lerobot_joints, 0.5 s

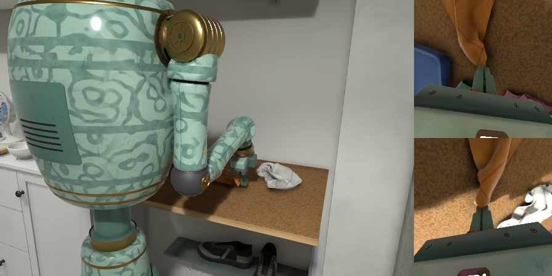R joints -1 -4 0 112 143 110 49, 395 -222 33, 31 3 -95, 95 7 31, 2. L joints 28 23 -64 108 52 -111 15, 370 84 33, 31 2 -95, -95 -7 -31, 2. Torso joints 459. Base. Camera -524 -589 440, 84 47 -25, 49 -87 1
{"right_j1.pos": -0.7, "right_j2.pos": -3.7, "right_j3.pos": 0.3, "right_j4.pos": 111.7, "right_j5.pos": 142.9, "right_j6.pos": 109.9, "right_j7.pos": 49.1, "right_grip.pos": 2, "left_j1.pos": 27.6, "left_j2.pos": 22.7, "left_j3.pos": -63.8, "left_j4.pos": 107.9, "left_j5.pos": 51.8, "left_j6.pos": -111.2, "left_j7.pos": 15.1, "left_grip.pos": 2, "t1.pos": 459.3, "forward.pos": 0.0, "left.pos": 0.0, "turn_left.pos": 0.0}

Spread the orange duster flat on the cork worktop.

{"right_j1.pos": -0.9, "right_j2.pos": -3.7, "right_j3.pos": 0.4, "right_j4.pos": 111.8, "right_j5.pos": 143.0, "right_j6.pos": 109.9, "right_j7.pos": 49.1, "right_grip.pos": 36, "left_j1.pos": 27.6, "left_j2.pos": 22.7, "left_j3.pos": -63.8, "left_j4.pos": 107.9, "left_j5.pos": 51.8, "left_j6.pos": -111.2, "left_j7.pos": 15.1, "left_grip.pos": 3, "t1.pos": 459.3, "forward.pos": -0.1, "left.pos": 0.1, "turn_left.pos": 0.0}
